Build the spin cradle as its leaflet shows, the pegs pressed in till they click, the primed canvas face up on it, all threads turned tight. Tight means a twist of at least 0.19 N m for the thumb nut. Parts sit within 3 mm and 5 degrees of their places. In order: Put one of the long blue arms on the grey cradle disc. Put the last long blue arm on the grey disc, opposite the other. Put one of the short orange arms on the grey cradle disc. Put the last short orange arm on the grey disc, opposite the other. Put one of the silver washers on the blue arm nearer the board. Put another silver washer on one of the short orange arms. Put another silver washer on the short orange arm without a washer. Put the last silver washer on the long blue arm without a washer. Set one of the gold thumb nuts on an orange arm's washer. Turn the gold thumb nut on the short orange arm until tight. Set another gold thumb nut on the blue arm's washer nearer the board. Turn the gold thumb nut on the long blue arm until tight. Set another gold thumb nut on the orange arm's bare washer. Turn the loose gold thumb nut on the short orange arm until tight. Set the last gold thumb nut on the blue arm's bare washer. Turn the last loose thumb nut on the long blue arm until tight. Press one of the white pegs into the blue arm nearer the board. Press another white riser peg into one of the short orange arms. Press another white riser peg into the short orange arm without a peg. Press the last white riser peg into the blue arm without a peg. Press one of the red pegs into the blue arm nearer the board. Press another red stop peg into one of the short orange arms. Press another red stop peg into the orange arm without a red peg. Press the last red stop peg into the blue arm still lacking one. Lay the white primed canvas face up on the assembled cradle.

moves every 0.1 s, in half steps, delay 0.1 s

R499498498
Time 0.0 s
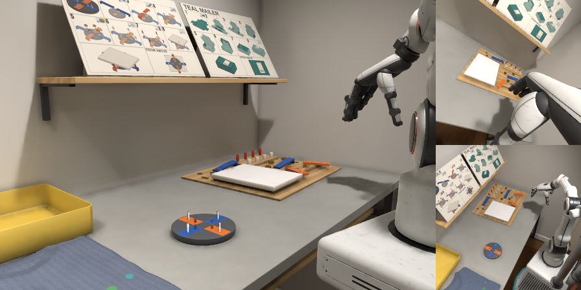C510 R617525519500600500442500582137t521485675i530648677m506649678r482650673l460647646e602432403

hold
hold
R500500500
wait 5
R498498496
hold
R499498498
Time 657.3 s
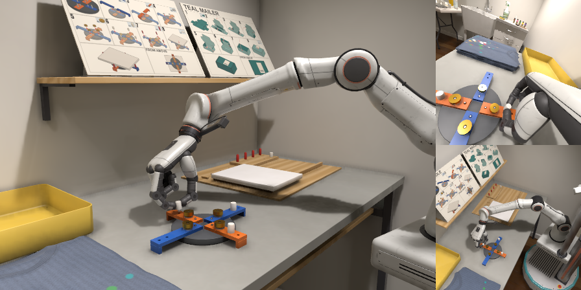C510 R474579466514597481418500442001t526550654i526581657m509564588r485562579l468560572e587492476

hold
hold
R502498499503500501500
R503500501506500504500
R504502503508500507500
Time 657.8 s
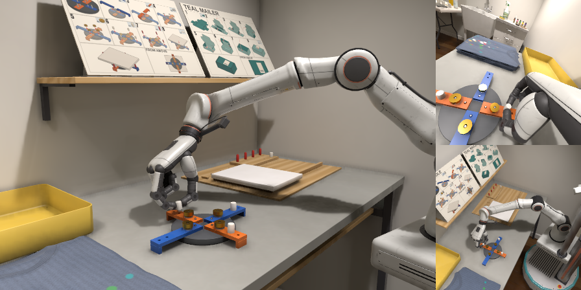C510 R475579466513598482418501442001t526550654i526581657m509564588r486562579l468560572e588491475

R504504503508500507500
R503504501
R504504498503500501500
R503504501
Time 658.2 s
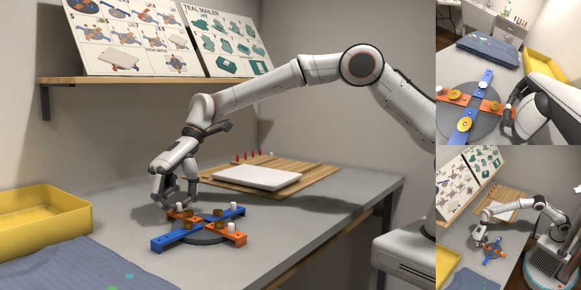C510 R475580467510599487418500442001t526550654i526581657m509564588r486562579l468560572e589489474

R503506501t502513494i502488494m500500501
R502498499t502516492i503485492l501500501
Rt502519491i503483491
hold
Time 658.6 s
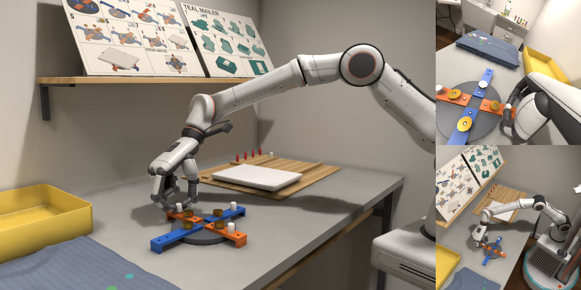C510 R474580467510599487418500442001t526550654i527581657m509564589r485562579l468560572e589489474

R503498501
Ri503484491
hold
Rt502517491i503485492
Rt501513493i502489494m500500499r500500499l500500499
R503496501t501512494i502490495
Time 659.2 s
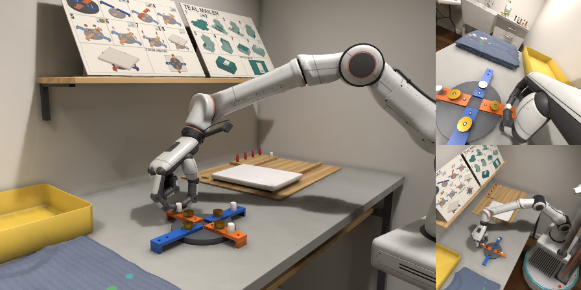C510 R475580467510599487418500442001t526550654i526581656m509564589r485562579l469560572e589489474

hold
Rm500500501l501500501
R504502500
R504506500
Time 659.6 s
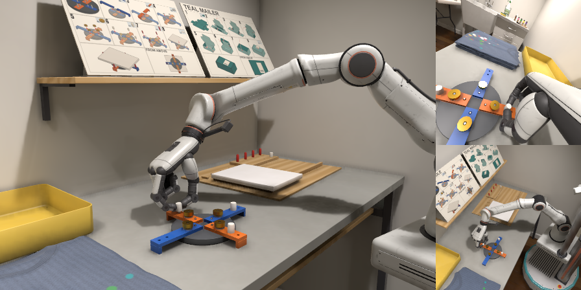C510 R475580467510599487418500442001t525550654i526581657m509564588r486561578l468560571e589489474

R503508501i502489495r500500501
R503510501t502515493i503486494
R503510501t502518491i503484492
Rt502520490i503482490
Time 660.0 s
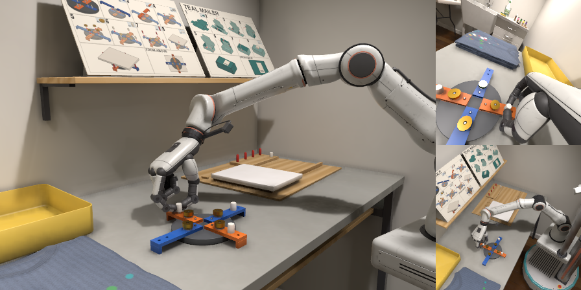C510 R475581467509599487418500442001t526550654i526581656m509564589r486561579l468560572e589489474

Rt503523488i504479488
Rt503525486i505477487
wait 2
R504514500
R504518500
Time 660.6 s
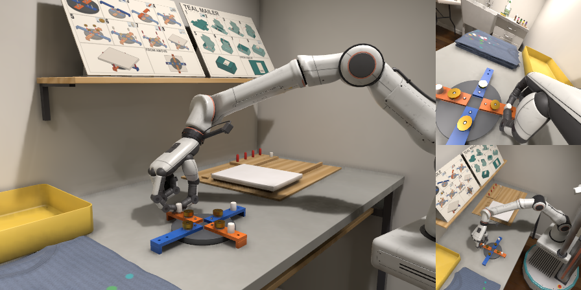C510 R475581467509599487418500442001t526551654i526581656m509564589r486561580l468560572e589489474

R504522500
R504526500
R504528500t502525488i505476486
R504530500
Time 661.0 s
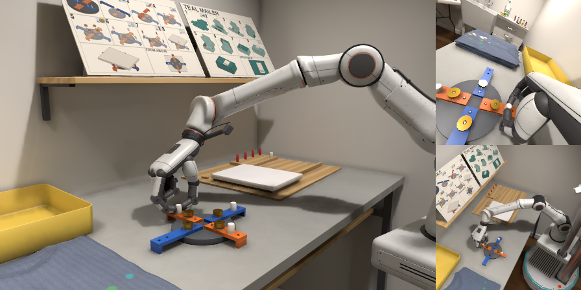C510 R474583467509599487418500442001t526550653i526581655m509564589r486561580l468560572e588490475

R504524500
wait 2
R504518500
R504512500
R504504500
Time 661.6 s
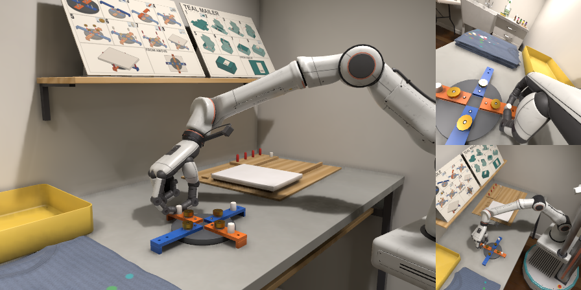C510 R474583467509599487418500442001t526550654i526581655m509564589r486561580l468560572e589490474

R504498500
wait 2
Rt502518491i504482490r500500499
Rt500506497i501494497r500500499
Rt500499500i500501500r500500501
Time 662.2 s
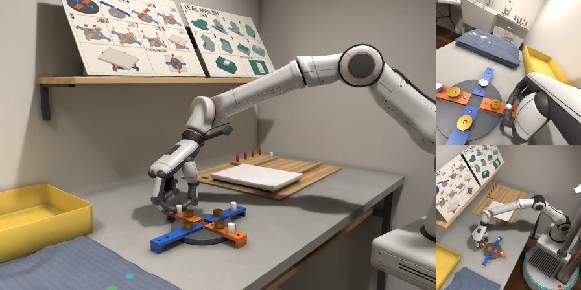C510 R475582467509599487418500442001t525551654i526581656m509564589r486561579l468560572e589490474

Rt500499500r500500501
Rt500498500i500502500
hold
Rt500498500i499502500r500500499
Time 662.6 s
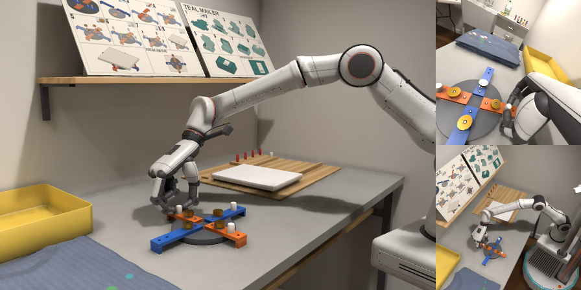C510 R475583467510599487418500442005t525548654i526583656m509564589r486561580l468560572e589490474

R502496499t500495500i499507500m500498506r500499502l501497503
R502494499t500494500i499506500m500497510r500497508l500498504
R502486499t500497500m500498511r500498506l501497508
R503478501m499500509r500496506l501500505
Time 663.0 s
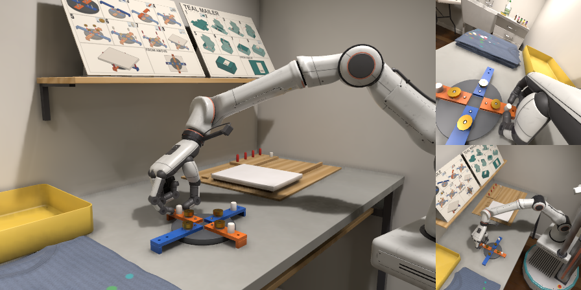C510 R475582467510599487418501442011t525543654i525590656m509561597r486559585l469557576e589490474

R503474501t499501500m499501506r500497505l501500503
R503478501l500500502
R502486499r500500503l500500502
Ri500499500m500500501r500501502l500500502
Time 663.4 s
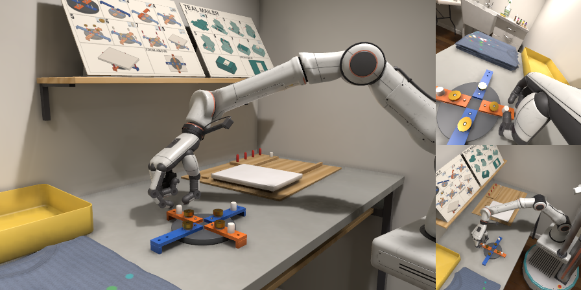C510 R475577468510599487418500442012t524543654i525591656m509562604r486556591l469556582e590488474

Rr500501502l501500502
Rm500500501
R504496498t500499500i500500501l501499501
R503484501i500501500l500499501
R505468506i500500499l500499501
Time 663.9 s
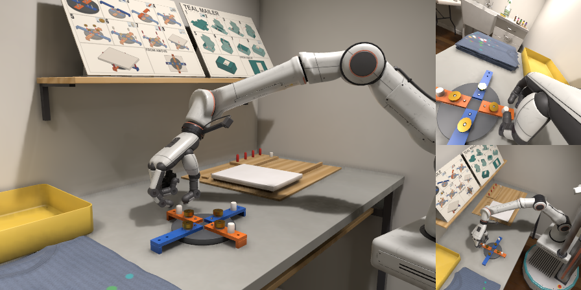C510 R475577467510599487418501442012t524543654i525591657m509561605r486556593l470556584e590488474

R515454526501506502500i500500499
R528450549501514502500
R542460578501522502500
R552474599503528501500
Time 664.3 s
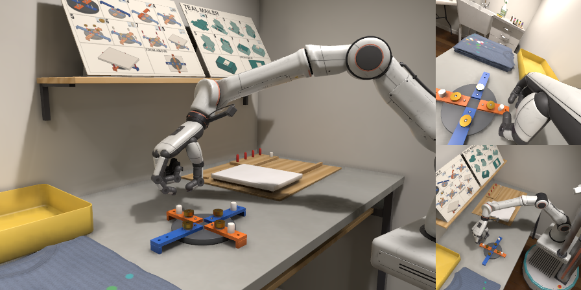C510 R479568475507599487414500448013t524543654i525591656m509561605r486556593l470555584e598482476

R558480607503528501500
R557478606502528499500
R557480610504530498500
R557480610504530500500
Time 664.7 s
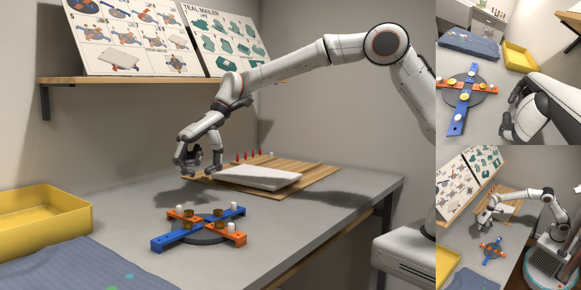C510 R491563499504599486405499469013t524543654i525591656m509561605r486556593l470555584e610475480

R557480610504530500500
R556480608504530498500
R556484608505528497500
R556486608506528499500
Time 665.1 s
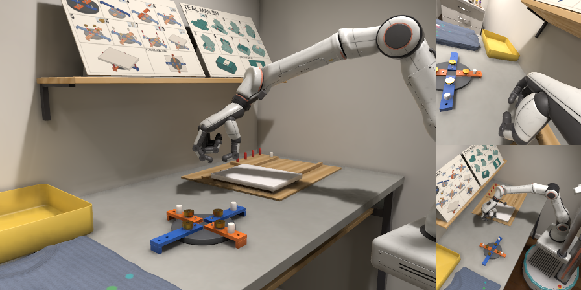C510 R503560523500599488400499492013t524543654i525591656m509561605r486556593l470555584e619471482

R556488608504530500500
R558490612504530498500
R556492613505530497500
R555494611505530497500
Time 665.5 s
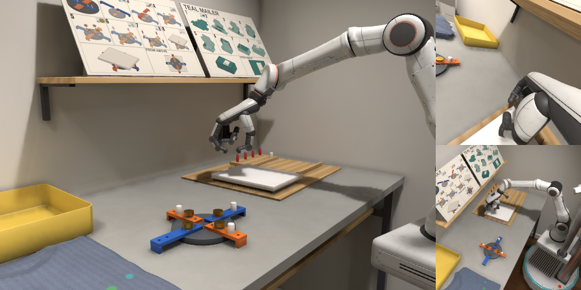C510 R515558548498599490401499515013t524543654i525591656m509561605r486556593l470555584e624470486

R555496611505530497500
R556500608505530497500
R555504611504530498500
R554506609504530498500
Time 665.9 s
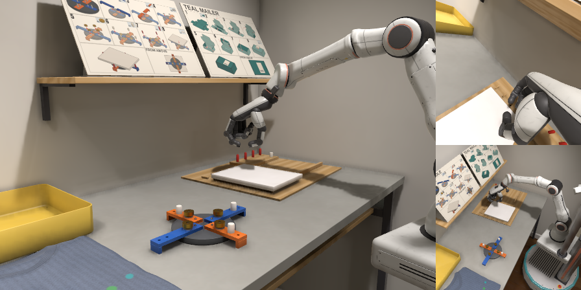C510 R528557572497600493407500537013t524543654i525591656m509561605r486556593l470555584e626472492

R554508609505530497500
R555508611505530497500
R554512609505530497500
R554516609505530497500
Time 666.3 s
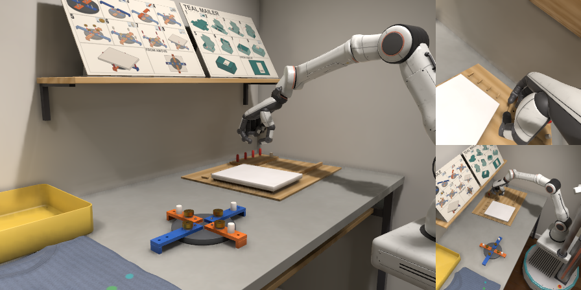C510 R540559597497600494418501558013t524543654i525591656m509561605r486556593l470555584e626476501

R553516610505530497500
R554516612505530497500
R553516610505530497500
R553518610505532497500
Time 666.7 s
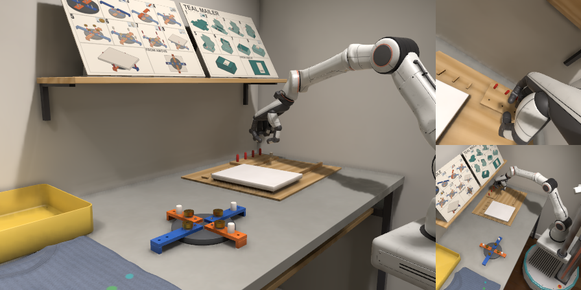C510 R551563618497600496431501573013t524543654i525591656m509561605r486556593l470555584e626482509

R553518610505530497500
R551520606505528497500
R541532587505524497500
R528546560505518497500
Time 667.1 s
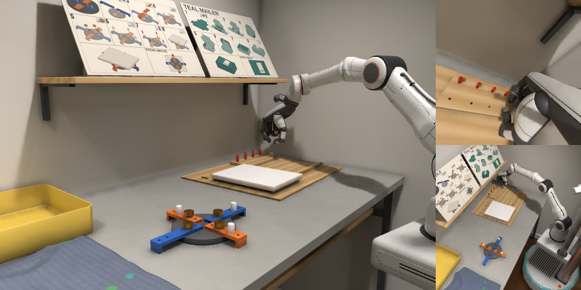C510 R563567642498600498450501586013t524543654i525591656m509561605r486556593l470555584e625495522

R513544532504510498500
R503534510
R498518501
hold
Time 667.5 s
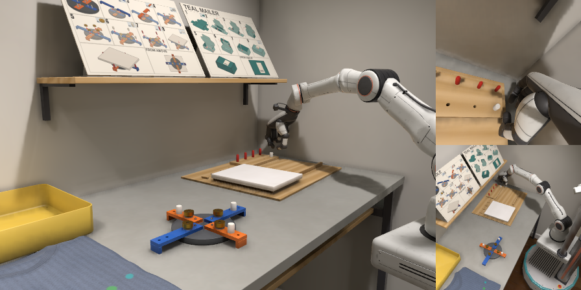C510 R567576651499600499457500590013t524543654i525591656m509561605r486556593l470555584e624502528

hold
hold
hold
hold
R498498496
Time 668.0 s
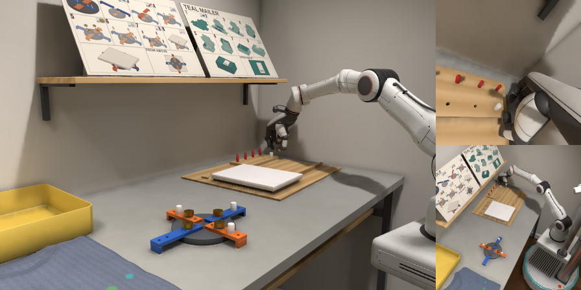C510 R567577651499600500457500590013t524543654i525591656m509561605r486556593l470555584e624502528

hold
hold
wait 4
R493504495
R484508490
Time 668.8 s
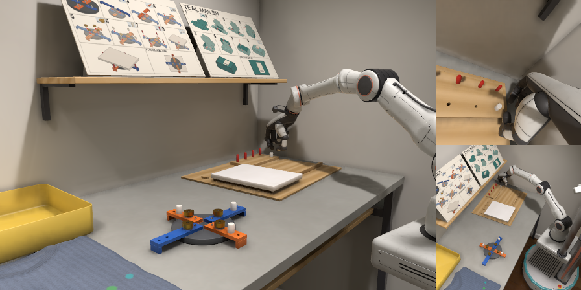C510 R566577651499600500457500590013t524543654i525591656m509561605r486556593l470555584e624502527

R481514487
R481516489
R489518492501500497500
R495516494
